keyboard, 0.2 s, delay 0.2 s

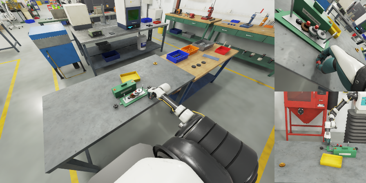R 124 692 557, 0 100 0, -58 0 81, 5, tips 15 36 124, 25 57 126, 6 56 125, -10 43 56, -22 41 51. Base. Head -36 47. Camera 708, 0 74 68, 100 0 0

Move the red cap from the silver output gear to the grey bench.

> x1 thumb -2 -10 2 index 2 8 2 middle 0 4 1
